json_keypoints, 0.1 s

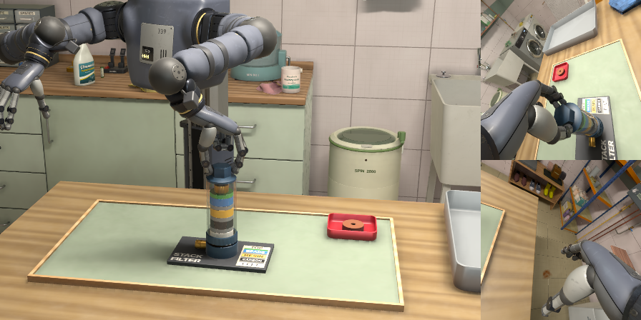R 593 7 241, 0 0 -100, 100 0 0, 96, tips 15 -12 123, 21 106 124, 4 106 125, -13 107 122, -28 104 102. L 527 540 211, 0 0 -100, 82 -58 0, 37, tips 15 -20 124, 24 -73 126, 7 -72 126, -10 -41 66, -21 -39 60. Base. Camera 1605 1353 693, -77 -55 -33, -58 81 0
{"right": {"points": [593.4, 7.4, 361.5, 535.4, 7.3, 241.5, 651.4, 7.3, 241.5], "thumb": [15.0, -12.0, 123.1], "index": [21.1, 105.6, 124.2], "middle": [4.0, 106.3, 125.3], "ring": [-12.5, 106.7, 121.6], "little": [-28.2, 104.4, 102.2]}, "left": {"points": [527.0, 539.5, 331.4, 550.5, 523.0, 211.4, 503.7, 556.2, 211.4], "thumb": [14.8, -20.0, 124.3], "index": [23.8, -72.7, 125.7], "middle": [6.6, -72.2, 125.7], "ring": [-9.7, -40.7, 66.5], "little": [-21.4, -39.4, 59.8]}, "base": [0.0, 0.0, 0.000]}

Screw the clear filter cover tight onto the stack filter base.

{"right": {"points": [593.5, 7.5, 361.3, 535.5, 7.5, 241.4, 651.5, 7.4, 241.3]}, "left": {"points": [527.4, 540.1, 330.8, 547.4, 525.9, 210.8, 507.4, 554.5, 210.8], "thumb": [14.8, -22.6, 124.3], "index": [23.8, -66.7, 125.7], "middle": [6.6, -66.2, 125.7], "ring": [-9.8, -40.7, 65.9], "little": [-21.0, -39.5, 59.5]}, "base": [0.1, 0.0, 0.000]}
